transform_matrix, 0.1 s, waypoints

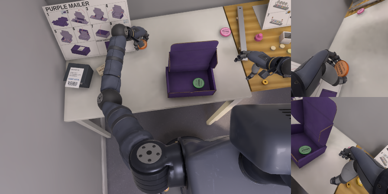R 448 -232 953, 5 20 -98, 96 27 10, 83, tips 15 -3 124, 21 96 125, 3 95 125, -13 97 122, -28 97 106. L 695 222 909, 1 0 -100, -73 69 -1, 53, tips 15 -11 125, 21 -80 125, 4 -78 125, -13 -73 121, -27 -74 109. Base. Camera 67 198 1772, 35 4 -94, -11 -99 -8
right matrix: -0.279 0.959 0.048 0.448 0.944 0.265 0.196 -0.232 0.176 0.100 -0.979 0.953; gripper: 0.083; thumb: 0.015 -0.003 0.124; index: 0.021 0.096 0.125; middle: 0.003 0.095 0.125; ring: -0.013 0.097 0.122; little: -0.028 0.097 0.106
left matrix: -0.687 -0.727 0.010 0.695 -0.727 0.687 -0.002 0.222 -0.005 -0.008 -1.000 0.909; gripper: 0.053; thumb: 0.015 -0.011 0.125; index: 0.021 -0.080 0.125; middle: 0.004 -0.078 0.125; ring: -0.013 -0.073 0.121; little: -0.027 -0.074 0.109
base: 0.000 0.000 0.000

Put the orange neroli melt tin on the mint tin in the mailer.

right matrix: -0.284 0.958 0.045 0.448 0.941 0.269 0.208 -0.232 0.187 0.101 -0.977 0.953; thumb: 0.015 -0.002 0.124; middle: 0.004 0.095 0.125
left matrix: -0.698 -0.716 -0.006 0.680 -0.716 0.698 0.002 0.231 0.003 0.005 -1.000 0.924; gripper: 0.038; thumb: 0.015 -0.024 0.123; index: 0.020 -0.072 0.124; middle: 0.005 -0.072 0.124
base: -0.001 0.000 0.000
